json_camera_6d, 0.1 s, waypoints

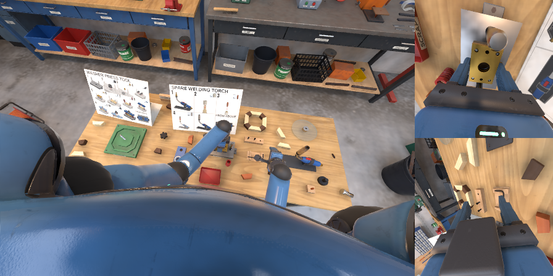R 343 93 829, 22 -21 95, -10 97 24, 65. L 80 47 944, 0 44 90, 17 -89 43, 58. Base. Camera 923, 0 -44 -90
{"right": {"position": [0.343, 0.093, 0.829], "rotation": [0.970, 0.150, -0.194, -0.102, 0.966, 0.238], "gripper": 0.065}, "left": {"position": [0.080, 0.047, 0.944], "rotation": [-0.985, -0.154, 0.080, 0.173, -0.887, 0.428], "gripper": 0.058}, "base": [0.000, 0.000, 0.000]}

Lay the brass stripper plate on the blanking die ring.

{"right": {"position": [0.343, 0.092, 0.828], "rotation": [0.969, 0.147, -0.198, -0.099, 0.967, 0.233], "gripper": 0.065}, "left": {"position": [0.080, 0.047, 0.945], "rotation": [-0.983, -0.162, 0.083, 0.182, -0.889, 0.420], "gripper": 0.073}, "base": [0.000, 0.000, 0.001]}
